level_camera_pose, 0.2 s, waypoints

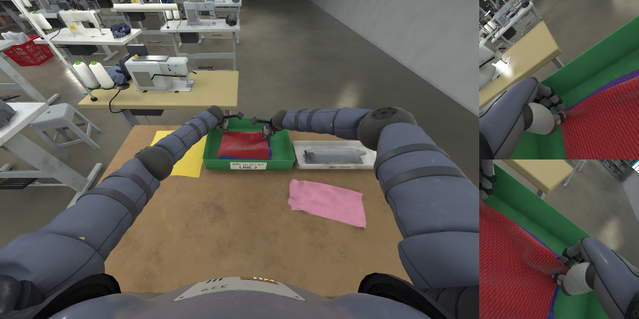R 129 575 593, -7 100 0, -1 0 100, 0, tips 16 43 122, 21 56 125, 4 53 124, -12 50 122, -27 52 109. L -73 577 642, 7 100 5, 0 5 -100, 0, tips 15 -45 122, 21 -58 125, 4 -56 123, -12 -55 122, -28 -57 109. Base. Head 0 52. Camera 620, 0 79 61, 100 0 0
R532644398493600500499500600000t500500500i500500500m500500500r500500500l500500500 L482644410507600505500505400000t500500500i500500500m500500500r500500500l500500500 B500500500 E500500

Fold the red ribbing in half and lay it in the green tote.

R532644399493600501499499600000t501502499i500496498m500501500r500505500l499506500 L482644411t500499500i500504499m501498500r500496500l500497500
